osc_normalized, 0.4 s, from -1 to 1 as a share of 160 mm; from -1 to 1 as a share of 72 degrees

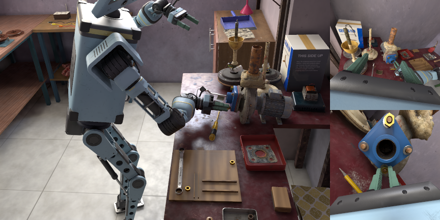R 563 -148 834, 91 -38 -15, -1 -39 92, 19. L 491 166 1180, 64 -67 -39, -72 -69 0, 90. Base. Camera -49 -1456 1773, 18 82 -55, 97 -25 -6

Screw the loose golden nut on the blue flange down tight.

[0.001, 0.007, -0.005, 0.597, -0.251, -0.102, 0.75, 0.000, 0.000, 0.000, 0.000, 0.000, 0.000, -0.64, 0.000, 0.000, 0.000]
